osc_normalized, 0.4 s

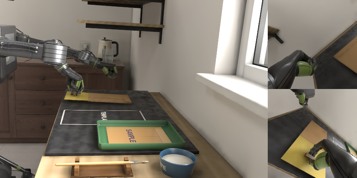R 414 -12 46, 0 0 -100, 100 -4 0, 8, tips 15 35 124, 23 58 126, 7 59 125, -10 42 56, -22 41 51. L 642 172 86, 48 -8 -87, -86 15 -49, 0, tips 34 -64 103, 21 -42 63, 5 -40 64, -10 -38 59, -22 -37 55. Base. Camera 473 -1478 413, 17 96 -22, 99 -16 6

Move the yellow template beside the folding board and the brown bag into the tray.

[0.001, 0.003, 0.298, 0.000, 0.000, 0.000, 1.00, 0.000, 0.000, 0.000, 0.000, 0.000, 0.000, 0.000, 0.000, 0.000, -0.003, 0.008, -0.005, 0.000, 0.000, 0.000, 0.000, 0.000, 0.000, 0.000, 0.000, 0.000, 1.00, 0.000, 0.000, 0.000, 0.000, 0.000, 0.000, 0.000, 0.000, 0.000, 0.000, 0.000, 0.000, 0.000, 0.000, 0.000, 0.000, 0.000, 0.000]
